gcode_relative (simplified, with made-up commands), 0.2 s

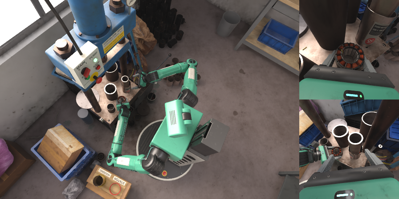R 518 -256 690, 68 28 -68, 43 -90 6, 100. L 572 -130 483, 56 -59 -58, -72 -69 0, 78. Base. Camera 134 360 2068, 13 -37 -92, -87 -49 7

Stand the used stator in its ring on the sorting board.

T1 G91 G1 X0.8 Y-3.4 Z-7.9 A1.3 B-1.2 C-2.0 S100.0
T2 G91 G1 X-3.7 Y3.3 Z23.3 A0.0 B0.0 C0.0 S67.4
